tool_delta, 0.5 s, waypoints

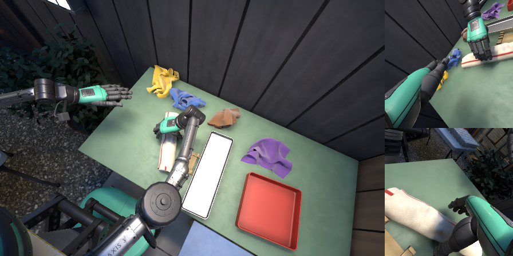R -67 744 308, 1 100 -1, -100 1 10, 92, tips 15 -6 125, 21 100 126, 4 100 125, -12 101 122, -27 99 105. L -310 642 389, 16 99 7, -87 17 -47, 30, tips 56 -104 74, 27 -143 97, 4 -154 102, -17 -145 97, -40 -123 85. Base. Camera 1560, 5 90 43, 100 -5 0

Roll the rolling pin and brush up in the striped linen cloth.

R499499524492500500500t500500500i500500500m500500500r500500500l500501499 L500500500500500500499t500500500i500500500m500500500r500500500l500501501 B500500500
